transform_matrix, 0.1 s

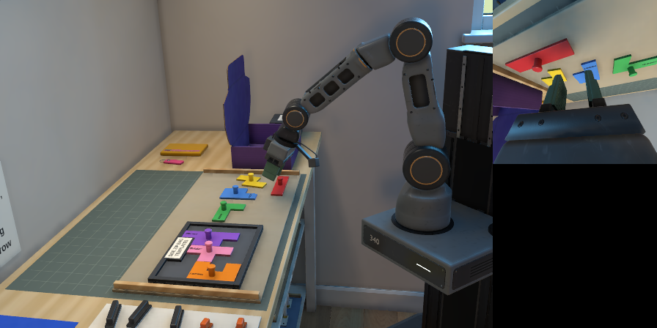R 337 -300 901, 25 -32 -91, 80 60 1, 33. Base. Camera 1067 900 1451, -45 -82 -35, -87 49 -6
matrix: -0.550 0.797 0.251 0.337 0.729 0.605 -0.321 -0.300 -0.408 0.007 -0.913 0.901; gripper: 0.033
base: 0.000 0.000 0.000

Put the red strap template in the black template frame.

matrix: -0.429 0.883 0.190 0.309 0.805 0.469 -0.363 -0.316 -0.409 -0.002 -0.912 0.897
